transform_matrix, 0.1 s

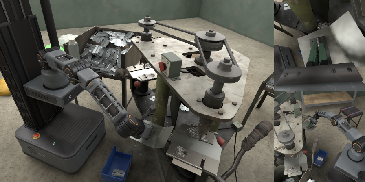R 689 -111 615, 24 71 -67, 95 -31 1, 5. Camera 856 -696 1267, -29 76 -59, 92 38 3
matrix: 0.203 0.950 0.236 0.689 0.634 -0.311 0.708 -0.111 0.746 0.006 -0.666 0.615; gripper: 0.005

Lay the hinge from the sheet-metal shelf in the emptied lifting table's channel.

matrix: 0.203 0.951 0.234 0.685 0.636 -0.310 0.707 -0.110 0.744 0.006 -0.668 0.626; gripper: 0.000
